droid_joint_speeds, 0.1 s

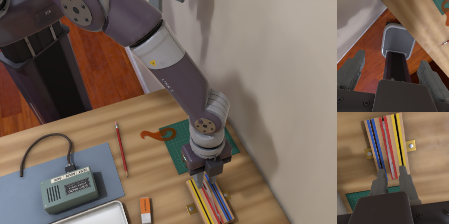R joints -7 73 16 49 -11 36 52, 605 -146 70, 13 -10 -99, -58 -81 0, 24. L joints -15 9 23 125 0 23 15, 329 120 265, 0 0 -100, 0 -100 0, 94. Torso joints 931. Camera 684 -431 740, -31 48 -82, 84 55 1

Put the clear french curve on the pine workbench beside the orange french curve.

[0.02, 0.34, -0.13, -0.28, 0.03, 0.07, -0.06, 0.79, 0.00, 0.00, 0.00, 0.01, 0.00, 0.00, 0.00, 0.00, 0.000]
